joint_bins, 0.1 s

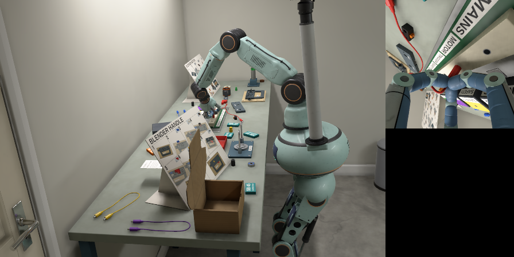R joints 24 45 95 -62 46 20, 441 -382 918, -15 -65 -74, 98 2 -22, 1, tips 0 -9 133, 6 2 129, -7 7 134. Torso joints 306. Base. Camera 62 1757 1629, 22 -91 -34, -98 -20 -9

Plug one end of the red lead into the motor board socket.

129 129 126 129 128 126 0 128 128 128 128 128 128 128 128 128 128 128 128 128
